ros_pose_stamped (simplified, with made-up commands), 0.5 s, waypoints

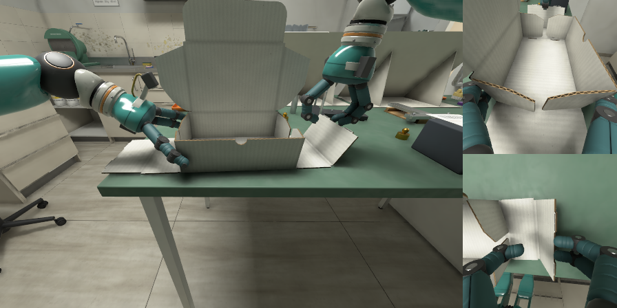R 553 -211 64, 1 9 -100, 7 -99 -9, 41, tips 0 -31 129, 12 27 129, -12 27 128. L 528 92 34, 9 -82 -56, -99 -11 0, 126, tips 0 90 137, 12 -87 139, -12 -84 141. Base. Head 0 32. Camera 197 1 202, 85 0 -52, 0 -100 0
right_pose: {position: {x: 0.5532, y: -0.2112, z: 0.0639}, orientation: {x: -0.998, y: -0.036, z: -0.006, w: 0.045}}
right_gripper: {position: 0.0409}
right_thumb: {thumb_x: 0.0000, thumb_y: -0.0312, thumb_z: 0.1293}
right_index: {index_x: 0.0115, index_y: 0.0267, index_z: 0.1286}
right_middle: {middle_x: -0.0115, middle_y: 0.0269, middle_z: 0.1284}
left_pose: {position: {x: 0.5277, y: 0.0917, z: 0.0344}, orientation: {x: 0.659, y: -0.589, z: 0.349, w: 0.312}}
left_gripper: {position: 0.1261}
left_thumb: {thumb_x: 0.0000, thumb_y: 0.0895, thumb_z: 0.1367}
left_index: {index_x: 0.0115, index_y: -0.0867, index_z: 0.1389}
left_middle: {middle_x: -0.0115, middle_y: -0.0836, middle_z: 0.1411}
base: {forward: 0.0000, left: 0.0000, turn_left: 0.000}
head: {pan: 0.001, tilt: 0.550}

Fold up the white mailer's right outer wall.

right_pose: {position: {x: 0.5568, y: -0.2490, z: 0.0668}, orientation: {x: -0.998, y: -0.036, z: -0.005, w: 0.049}}
right_gripper: {position: 0.0437}
right_thumb: {thumb_x: 0.0000, thumb_y: -0.0319, thumb_z: 0.1300}
right_index: {index_x: 0.0115, index_y: 0.0300, index_z: 0.1302}
right_middle: {middle_x: -0.0115, middle_y: 0.0304, middle_z: 0.1300}
left_pose: {position: {x: 0.5274, y: 0.0871, z: 0.0340}, orientation: {x: 0.659, y: -0.589, z: 0.348, w: 0.313}}
left_thumb: {thumb_x: 0.0000, thumb_y: 0.0860, thumb_z: 0.1389}
left_index: {index_x: 0.0115, index_y: -0.0822, index_z: 0.1421}
left_middle: {middle_x: -0.0115, middle_y: -0.0818, middle_z: 0.1421}
base: {forward: -0.0001, left: -0.0001, turn_left: 0.000}
head: {pan: -0.002, tilt: 0.547}
